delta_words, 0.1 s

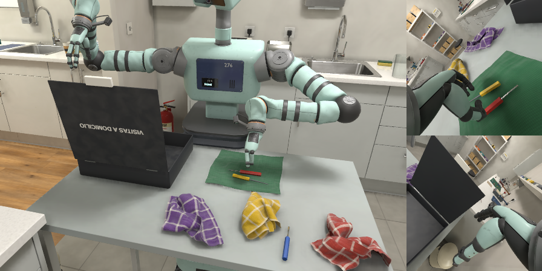R -411 232 1062, 0 100 0, -20 0 -98, 81, tips 13 -10 103, 18 89 104, 3 90 105. L 162 550 922, 0 100 0, 22 0 98, 15, tips 14 -20 90, 14 -58 91, 5 -37 62. Base. Camera 598, 0 43 90, 100 -1 0

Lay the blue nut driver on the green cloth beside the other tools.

R right 0 L right 4 up 19 near 25 ccw 5 open 1t500499500i500500500m500500500
